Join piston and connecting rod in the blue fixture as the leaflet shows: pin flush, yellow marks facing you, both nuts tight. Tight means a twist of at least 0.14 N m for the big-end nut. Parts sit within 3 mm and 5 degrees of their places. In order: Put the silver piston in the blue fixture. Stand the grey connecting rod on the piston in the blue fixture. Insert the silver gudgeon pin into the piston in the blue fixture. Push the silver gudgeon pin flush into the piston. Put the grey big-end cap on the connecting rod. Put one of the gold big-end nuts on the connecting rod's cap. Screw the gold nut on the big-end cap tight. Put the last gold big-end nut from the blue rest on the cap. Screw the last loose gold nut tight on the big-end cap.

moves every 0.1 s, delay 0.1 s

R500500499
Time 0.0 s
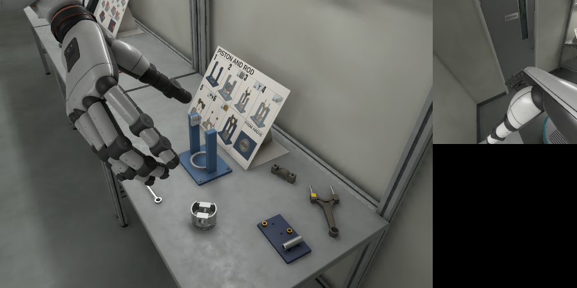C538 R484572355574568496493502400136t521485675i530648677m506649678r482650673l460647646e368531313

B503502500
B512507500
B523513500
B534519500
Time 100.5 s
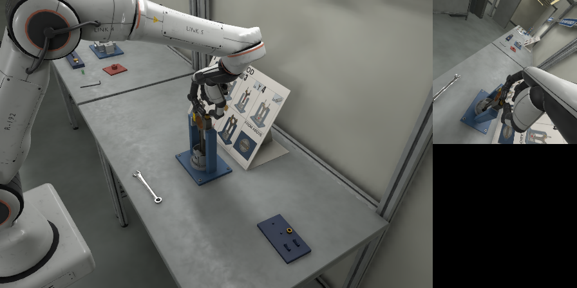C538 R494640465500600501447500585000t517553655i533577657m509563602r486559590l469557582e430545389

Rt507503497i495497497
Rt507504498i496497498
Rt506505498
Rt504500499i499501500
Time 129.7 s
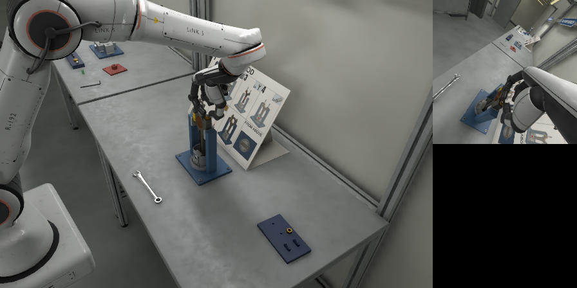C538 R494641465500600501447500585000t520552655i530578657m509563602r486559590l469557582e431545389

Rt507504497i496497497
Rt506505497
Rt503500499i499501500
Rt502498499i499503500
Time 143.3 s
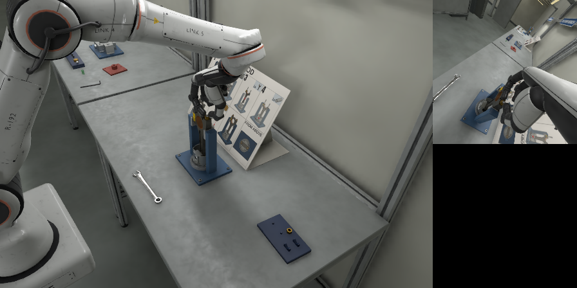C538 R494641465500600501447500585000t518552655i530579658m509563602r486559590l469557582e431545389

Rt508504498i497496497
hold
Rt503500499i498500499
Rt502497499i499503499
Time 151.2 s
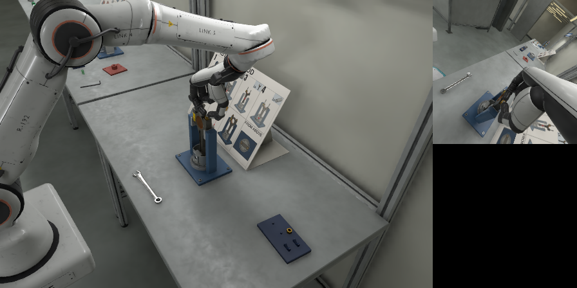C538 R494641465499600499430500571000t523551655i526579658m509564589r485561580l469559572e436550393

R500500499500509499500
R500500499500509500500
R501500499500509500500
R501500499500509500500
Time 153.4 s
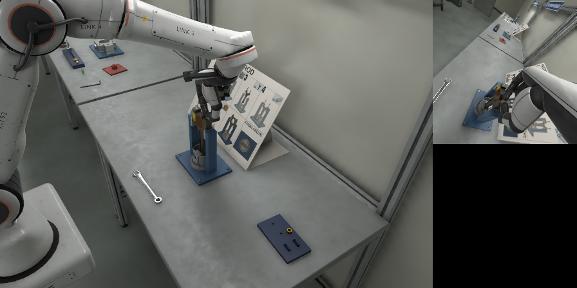C538 R494641464499600499466500594000t523551655i526579658m509564589r485561580l469559572e426542387

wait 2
Rt507524487i505478486
R500499499t503512494i502489494
R500499499500501500500t500499500i500499500
Ri500501500
Rt500498500i500502500
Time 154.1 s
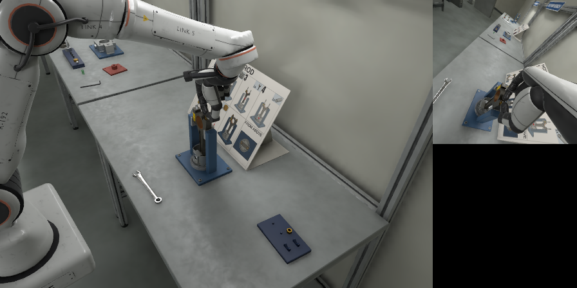C538 R494641464499600499466501594000t523551655i526579658m509564589r485561580l469559572e426542387

Rt500497500i500503500
Rt500496500i499506500m500499502r500499502l500499502
Rt501493500i499509499m500499508r500500505
R500499499t501496500i499506499m500499508r500499506l501497507
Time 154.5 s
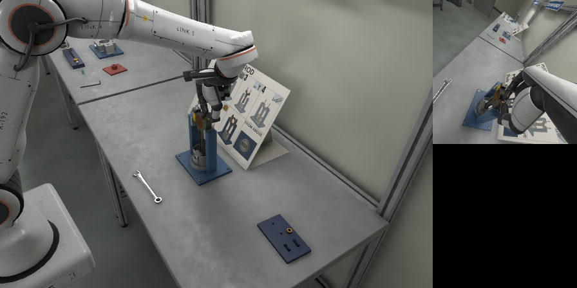C538 R494641464499600499466501594005t523547655i525584658m509563591r485560581l469559573e426542387

Rm500500509r500499504l501499504
Rt501501500m500500508r501496506l502497505
R499497499m500499505r500498507l501498504
R499494499m499500503r500498505l501498504
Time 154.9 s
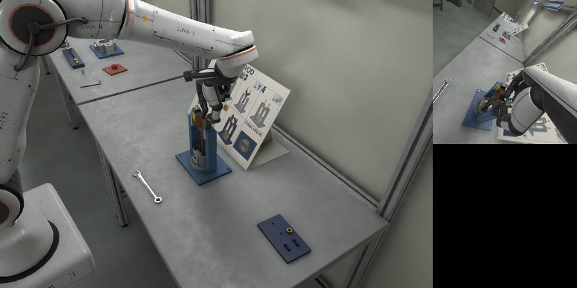C538 R494641464499600499466501594009t524544655i525589657m509562603r486557589l470555580e426542387

R499492499m499500502r500500503
R500492499r500500502l500501502
R500494499
hold
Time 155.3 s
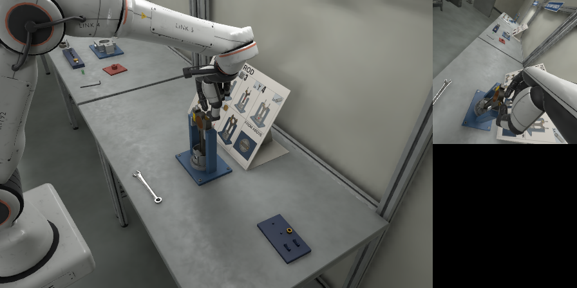C538 R495638464499600499466501594009t524545655i525589657m509562605r486557594l469555584e426542386

hold
R499498500l501500501
R499491499
R499483499
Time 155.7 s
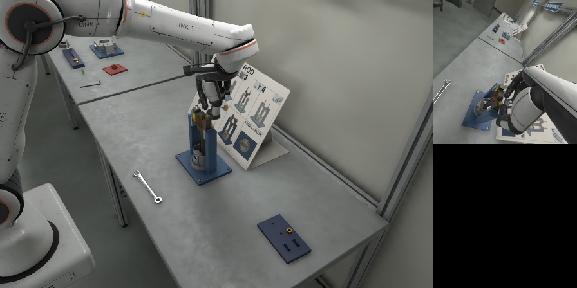C538 R494636464499600499466501594009t524545655i525589657m509562605r486557594l470555585e425542386

R499477499
R499476499
R500484499
R500494499
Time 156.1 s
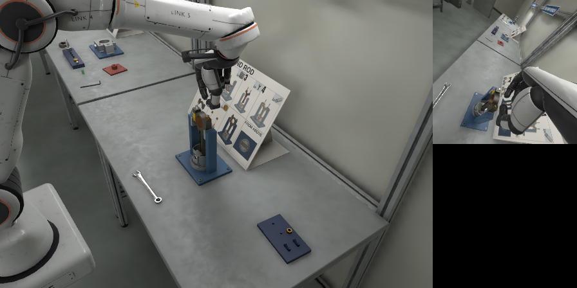C538 R494627464499600499466501594009t524545655i525589657m509562605r486557594l470555585e423541385

hold
hold
R506507490500504500500
R514515481500508500500
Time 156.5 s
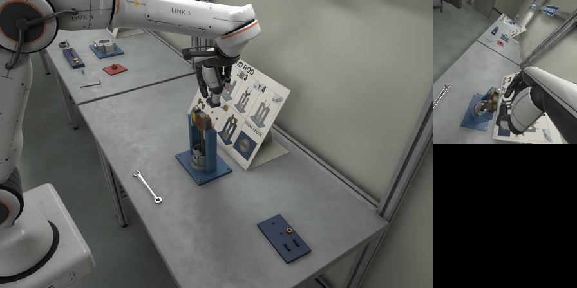C538 R497630462499600499470501595009t524545655i525589657m509562605r486557594l470555585e424541385

R521521473500510500500
R524524470500511499500
R525527467500512499500
R525527467500513499500
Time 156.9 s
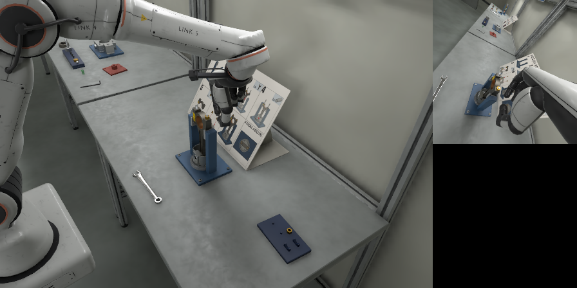C538 R506639451498600499484500599009t524545655i525589657m509562605r486557594l470555585e427541381

R525526467500513499500
R526525467500512499500
R526526467499512499500
R526526468499513499500
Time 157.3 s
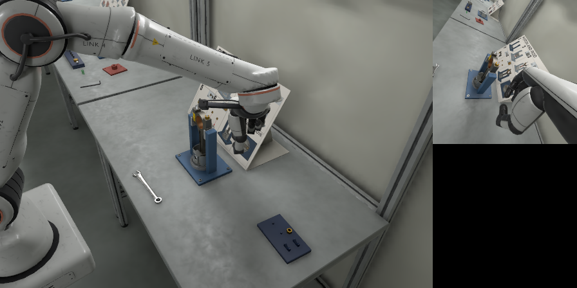C538 R519653435498600500506500600009t524545655i525589657m509562605r486557594l470555585e433544378

R525526468499513498500
R525526467499512498500
R525526467499512498500
R526526468500513499500
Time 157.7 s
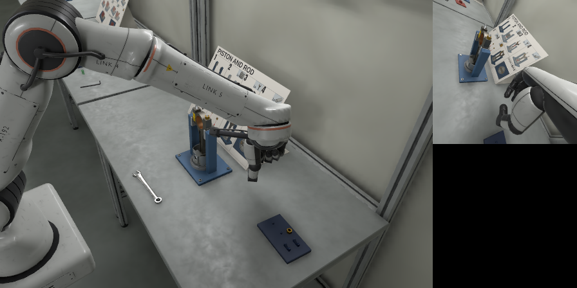C538 R529663422498600500523501597009t524545655i525589657m509562605r486557594l470555585e439548374

R526526468500512499500
R526526468499512498500
R525525469499513498500
R524524470499512498500
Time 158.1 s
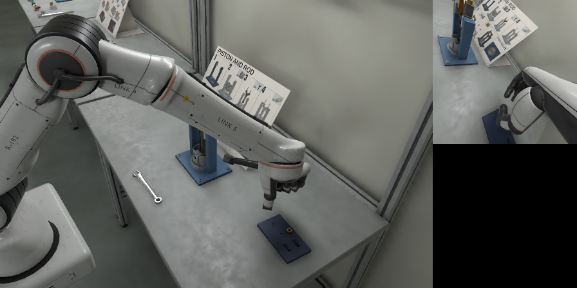C538 R541675409498600500541501591009t524545655i525589657m509562605r486557594l470555585e447553370

R522521473499511499500
R518518477499509499500
R513513483499507498500
R509509488499505498500
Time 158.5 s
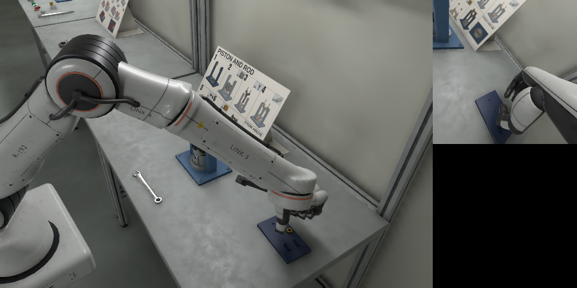C538 R549684398498600500553501585009t524545655i525589657m509562605r486557594l470555585e453559366

R505503494
hold
hold
hold
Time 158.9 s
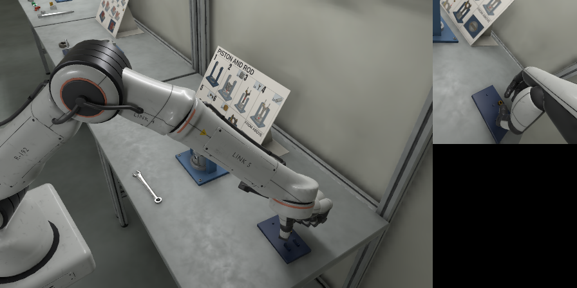C538 R551685397499600499555501584009t524545655i525589657m509562605r486557594l470555585e454559366

hold
hold
R499498501
hold
hold
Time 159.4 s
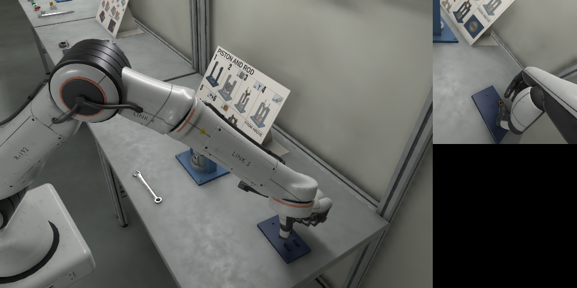C538 R551685397500600499555501584009t524545655i525589657m509562605r486557594l470555585e454559366

hold
R499505501501500499500
R500512502502499499500
R500513501
R500509500501499499500
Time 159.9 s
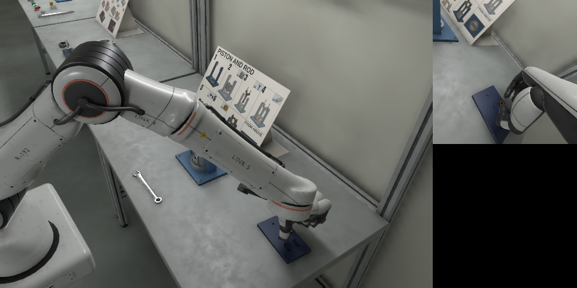C538 R551689398500600500554500584009t524545655i525589657m509562605r486557594l470555585e456562366

R499508500
R499507500
R499503500
hold
